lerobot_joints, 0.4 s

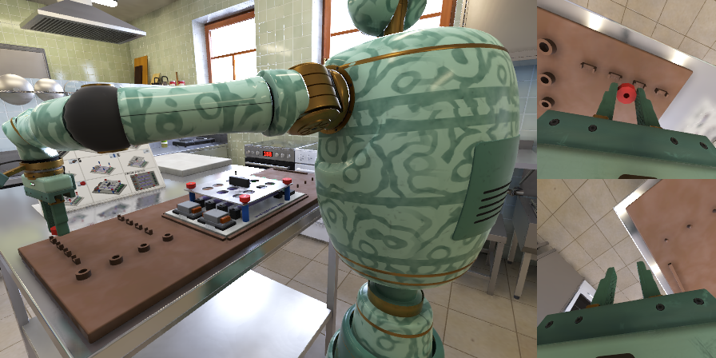R joints 113 53 -106 90 -114 105 2, 519 -336 164, 0 0 -100, 0 100 0, 34. L joints 68 83 -65 65 120 -102 -49, 389 667 80, 1 0 -100, 89 46 1, 28. Torso joints 339. Base. Camera -316 561 323, 82 -51 -26, -54 -84 -3
{"right_j1.pos": 113.1, "right_j2.pos": 53.4, "right_j3.pos": -106.5, "right_j4.pos": 89.7, "right_j5.pos": -113.6, "right_j6.pos": 105.1, "right_j7.pos": 1.6, "right_grip.pos": 31, "left_j1.pos": 68.3, "left_j2.pos": 83.2, "left_j3.pos": -65.4, "left_j4.pos": 65.4, "left_j5.pos": 120.4, "left_j6.pos": -102.2, "left_j7.pos": -49.0, "left_grip.pos": 26, "t1.pos": 338.6, "forward.pos": 0.0, "left.pos": 0.0, "turn_left.pos": 0.0}

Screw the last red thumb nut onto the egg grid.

{"right_j1.pos": 113.1, "right_j2.pos": 53.4, "right_j3.pos": -106.5, "right_j4.pos": 89.6, "right_j5.pos": -113.6, "right_j6.pos": 105.1, "right_j7.pos": 1.6, "right_grip.pos": 31, "left_j1.pos": 73.1, "left_j2.pos": 82.1, "left_j3.pos": -64.4, "left_j4.pos": 83.4, "left_j5.pos": 123.1, "left_j6.pos": -111.8, "left_j7.pos": -1.2, "left_grip.pos": 0, "t1.pos": 338.5, "forward.pos": 0.0, "left.pos": 0.0, "turn_left.pos": 0.0}
